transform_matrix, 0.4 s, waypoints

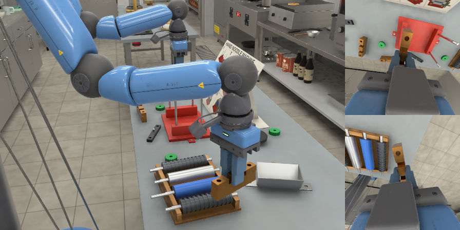R 444 -561 164, 0 0 -100, 25 -97 0, 19. L 589 60 195, 0 0 -100, -23 -97 0, 19. Base. Camera 103 -1089 600, 33 84 -42, 92 -38 -4
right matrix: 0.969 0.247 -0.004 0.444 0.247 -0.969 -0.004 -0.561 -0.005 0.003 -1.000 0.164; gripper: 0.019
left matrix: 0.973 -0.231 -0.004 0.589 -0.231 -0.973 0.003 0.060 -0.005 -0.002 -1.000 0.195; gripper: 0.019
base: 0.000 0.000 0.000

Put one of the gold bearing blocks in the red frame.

right matrix: 0.969 0.247 -0.003 0.444 0.247 -0.969 -0.005 -0.560 -0.004 0.004 -1.000 0.166; gripper: 0.001
left matrix: 0.973 -0.231 -0.003 0.588 -0.231 -0.973 0.000 0.062 -0.003 0.001 -1.000 0.177; gripper: 0.001
